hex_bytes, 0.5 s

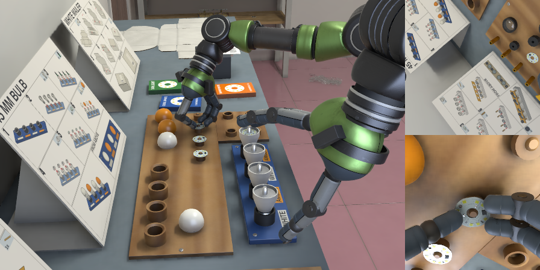R -24 568 1138, -2 100 -2, 73 3 68, 18, tips 0 -17 129, 12 18 130, -12 18 130. L 76 333 534, -63 65 43, 25 69 -68, 126, tips 0 75 145, 12 -74 147, -12 -74 147. Base. Camera 581, -1 46 89, 100 2 0

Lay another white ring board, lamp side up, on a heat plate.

6367825768027FE751E2A800800800800800800800800800800800800800800800000800800800800800800800800800800800800
